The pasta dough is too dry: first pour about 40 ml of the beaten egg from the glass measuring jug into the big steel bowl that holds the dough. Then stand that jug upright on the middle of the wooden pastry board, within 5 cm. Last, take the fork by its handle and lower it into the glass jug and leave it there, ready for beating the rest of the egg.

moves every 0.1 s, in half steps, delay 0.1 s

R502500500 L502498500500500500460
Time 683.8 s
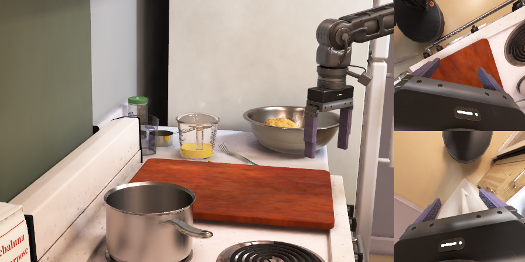C515 R686610782500600500424500435110e752530731 L577610610500600500424500435110e657529633

L499498504500498500460
L491500510501498502460
L480500524502494507500
L466500537504490509460
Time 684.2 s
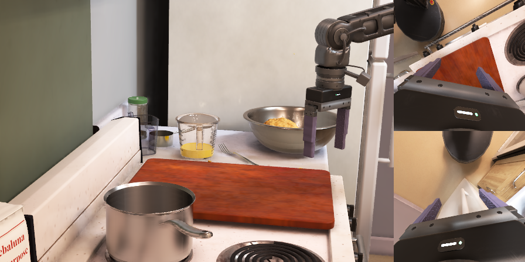C515 R686610782500600500424500435110e752530731 L575610612498600501425499434094e657529633

L453500550505486514460
L439500563506484518460
L431498574506480518460
L428498577508478518460
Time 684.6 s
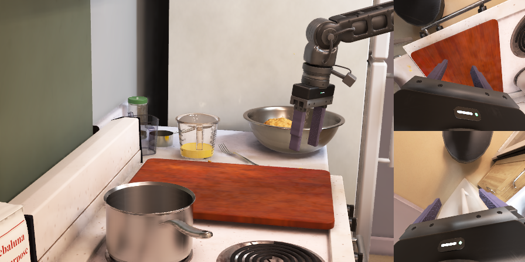C515 R686610782500600500424500435110e752530731 L562610626487599504435494425058e654530633

L428500577507480520500
R502498499 L428500575507480522500
L428498577507480522500
L430498576507480520500
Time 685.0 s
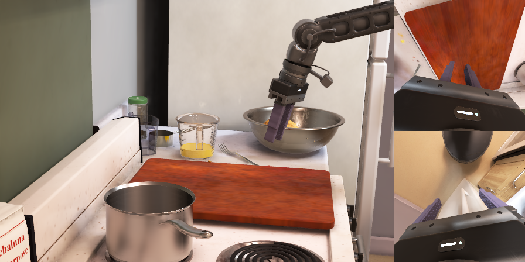C515 R686610782500600500424500435110e752530731 L545611642471596505448489415027e648532632

L432500578507478520500
L436502577509478523500
L442504578509478523500
L449506580509476523500
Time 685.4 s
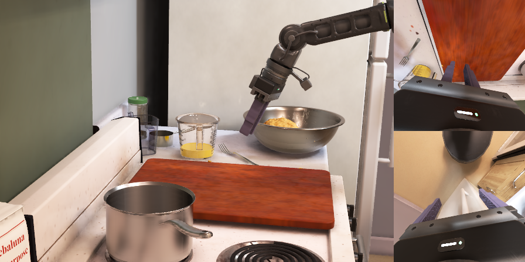C515 R686610782500600500424500435110e752530731 L531612660457590505465488407027e640535632

L456508580506476524500
L462510581506476524500
L467512583508474525500
L474514582508474525500e456522518
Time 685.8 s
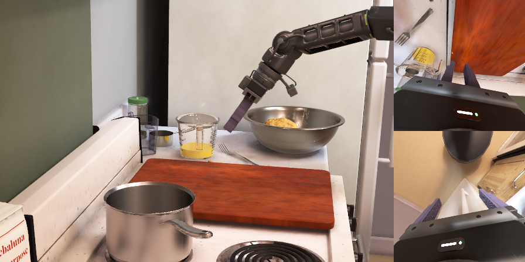C515 R685610782500600500424500435110e752530731 L522614678442581500486490402027e632538635

L480512573508478525500
L483510560507482520500
L490506543504486516500
L493502527504490509500
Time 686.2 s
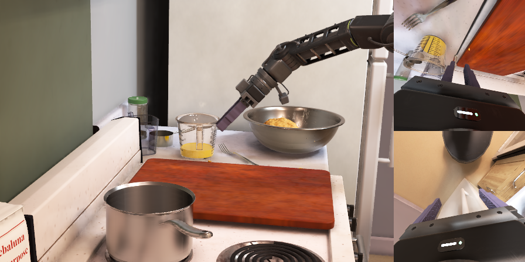C515 R685610782500600500424500435110e752530731 L518617692431572495501493400027e624543640

L499500512503496505500
L501498502
hold
hold
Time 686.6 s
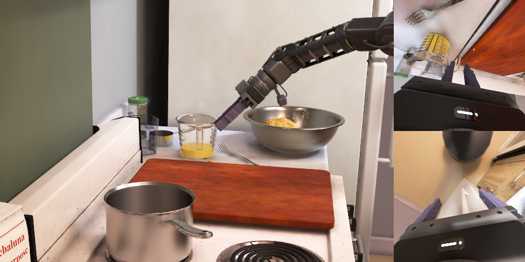C515 R686610782500600500424500435110e752530731 L517617694430571494503495400027e623543641

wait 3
L505498497
hold
hold
L500498498
L494504499500498500500
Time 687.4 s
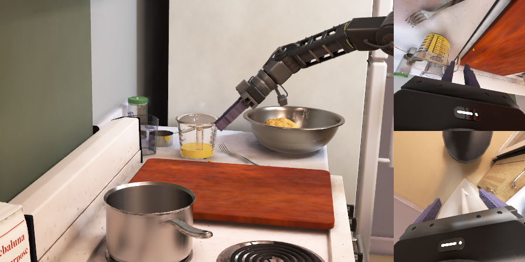C515 R686610782500600500424500435110e752530731 L518617693430571494503495400027e623543641

L486512499
L476524498500498500500
L468530496500498502500
L466534496
